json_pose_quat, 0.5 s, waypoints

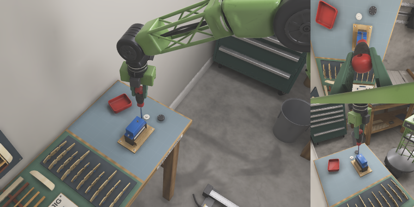R 905 -51 1086, 0 0 -100, -99 -14 0, 31. Base. Camera 599 541 1886, 24 -57 -79, -93 -37 -1
{"arm": {"position": [0.905, -0.051, 1.086], "rotation": [0.001, 0.755, -0.655, 0.001], "gripper": 0.031}, "base": [0.000, 0.000, 0.000]}

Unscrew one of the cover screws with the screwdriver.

{"arm": {"position": [0.905, -0.051, 1.083], "rotation": [0.003, 0.953, -0.302, 0.002], "gripper": 0.000}}
